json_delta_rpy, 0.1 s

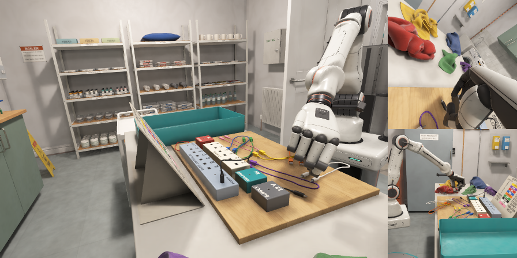R 667 149 84, 23 -14 -96, 82 57 11, 7, tips 24 45 154, 25 85 156, 9 62 105, -14 57 94, -30 55 85. Base. Camera 1209 407 388, -53 -80 -29, -82 57 -6

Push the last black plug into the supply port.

{"arm": {"position": {"x": 0.3, "y": -1.2, "z": -8.1}, "rotation": {"roll": -0.3, "pitch": 0.2, "yaw": 0.0}, "grip": 0.04, "thumb": {"thumb_x": 0.0, "thumb_y": 1.9, "thumb_z": 0.4}, "index": {"index_x": 0.2, "index_y": 1.2, "index_z": 0.2}}}
